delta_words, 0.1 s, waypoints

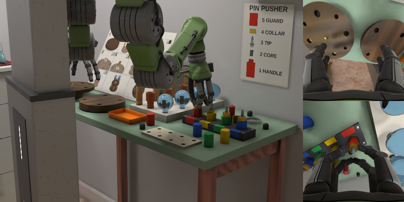R 174 379 1421, 14 99 4, -29 0 96, 17, tips 17 -16 147, 18 16 146, -18 4 143, -18 -7 143. L -283 339 1710, 0 100 0, 77 0 -64, 126, tips 18 74 147, 18 -74 147, -18 -74 147, -18 74 147. Base. Camera 448, 0 25 97, 100 0 0

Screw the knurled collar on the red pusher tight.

R left 2 near 12 cw 43 close 14t500502499i500497499m500499499r500501499 L right 0 B500500500
